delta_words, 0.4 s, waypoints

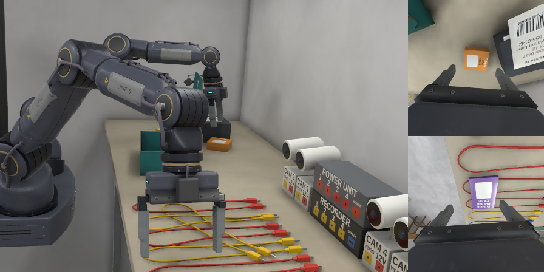R -11 369 706, 7 96 -26, 96 1 29, 110. L 70 367 1646, 18 98 -5, 26 0 97, 95. Base. Camera 466, 2 25 97, 100 -7 0

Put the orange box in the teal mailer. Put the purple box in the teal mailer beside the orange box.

R right 30 down 58 near 14 cw 1 tipright 1 L right 10 down 58 near 2 tipaway 0 B500500500
